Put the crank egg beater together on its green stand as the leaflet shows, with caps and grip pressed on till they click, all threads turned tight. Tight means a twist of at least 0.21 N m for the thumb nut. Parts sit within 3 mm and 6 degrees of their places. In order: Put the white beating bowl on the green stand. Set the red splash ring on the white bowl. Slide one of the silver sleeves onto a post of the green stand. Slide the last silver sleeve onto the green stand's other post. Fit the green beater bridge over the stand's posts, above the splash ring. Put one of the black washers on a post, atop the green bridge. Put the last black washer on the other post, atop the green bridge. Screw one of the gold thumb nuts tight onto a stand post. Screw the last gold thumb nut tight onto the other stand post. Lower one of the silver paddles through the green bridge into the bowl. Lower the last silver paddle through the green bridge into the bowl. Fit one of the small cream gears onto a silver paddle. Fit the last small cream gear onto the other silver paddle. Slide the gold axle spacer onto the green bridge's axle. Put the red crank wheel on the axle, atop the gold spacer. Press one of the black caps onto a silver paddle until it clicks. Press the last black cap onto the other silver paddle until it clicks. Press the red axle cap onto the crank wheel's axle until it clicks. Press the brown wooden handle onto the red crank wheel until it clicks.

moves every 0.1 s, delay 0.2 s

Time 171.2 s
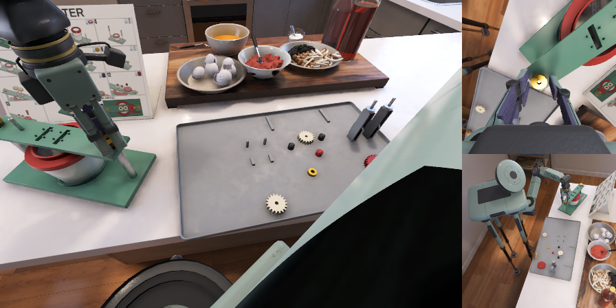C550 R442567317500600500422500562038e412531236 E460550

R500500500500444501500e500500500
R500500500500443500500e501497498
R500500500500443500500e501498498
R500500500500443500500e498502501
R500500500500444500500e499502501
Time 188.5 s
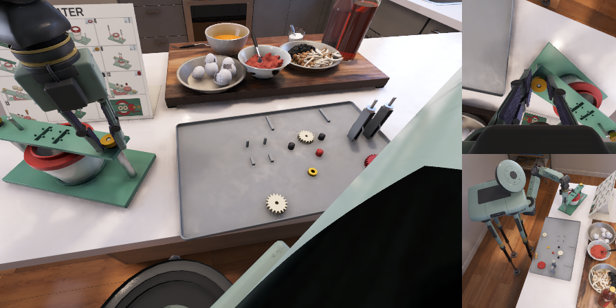C550 R443567316500600500411500454026e413530234 E460550

R497499500500554500500
R497499500500554500500e488522512
R497499501500554500500e497505503
R497499501500553500500e501498498
R498499501500554500500e500500500
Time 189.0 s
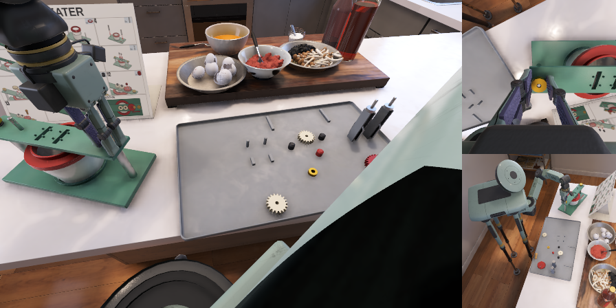C550 R441568316500600500408500538026e407540239 E460550

R498499502500555500500e499502502
R499499502500554500500e500499502
R499499502500554500500e501498501
R500499502500557500500e498504505
R500499502500558500500e498504506
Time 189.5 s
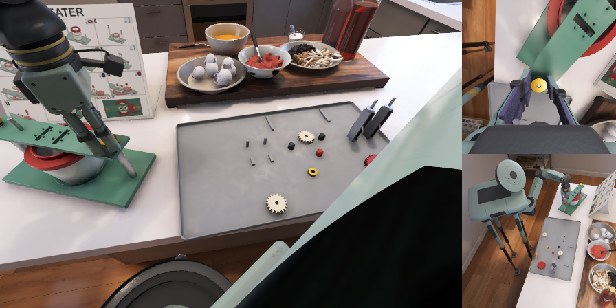C550 R440568317500600500476500597028e408539239 E460550

R501499502500558500500e499502504
R501499502500555500500e498504505
R502499500500536499500
R504499498499515499500
hold
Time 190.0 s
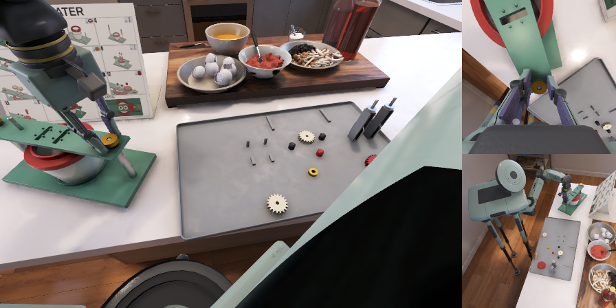C550 R440568319499600501559500581028e407541241 E460550

hold
R505499496499514499500e503493496
R505499496499526499500e501497499
R506499495499521499500
hold
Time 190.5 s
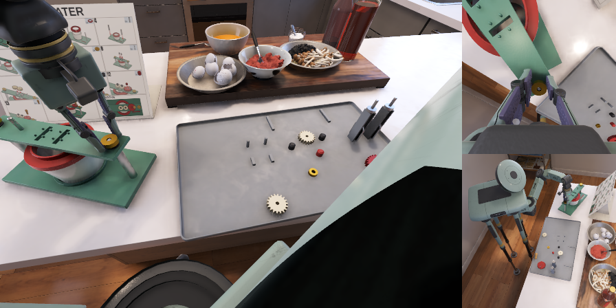C550 R440568319499600501573500568026e407540241 E460550

hold
R505499495498502499500
hold
R505499495498503499500
R506499495499509499500e501499500
R506499495499516499500e503494496
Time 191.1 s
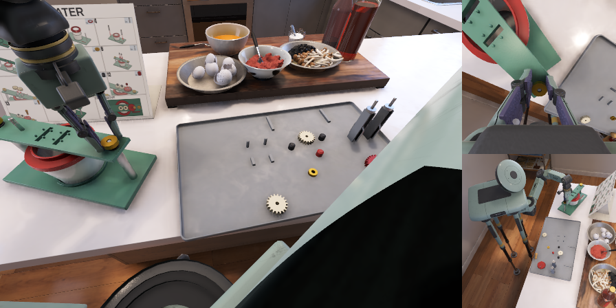C550 R440568319499600501578500562026e407541242 E460550

R506499495498513499500e503493496
hold
hold
R506499495498515499500e498504503
R506499495498527499500e500500501
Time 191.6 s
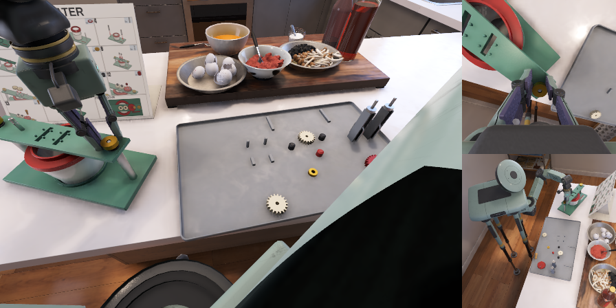C550 R440568319499600501587500550025e408539241 E460550

R506499495498522499500e501497499
hold
hold
hold
R504498494499513499500
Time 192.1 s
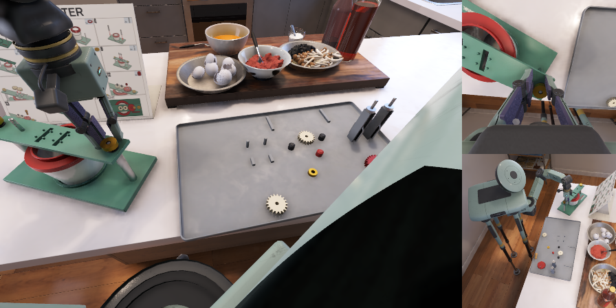C550 R441568320499600501597501525022e408539241 E460550

R505498494499525499500
R504498495498520499500
R502498496498507499500
hold
hold
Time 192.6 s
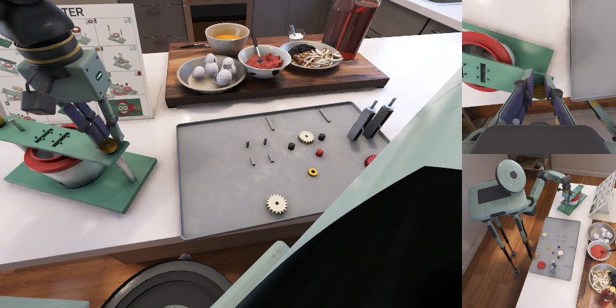C550 R442568319499600501600501501019e406543244 E460550

R502498495499514500500
R503498495499525500500e498506504
R502498496499519499500e500500500
R500498496499507499500
hold
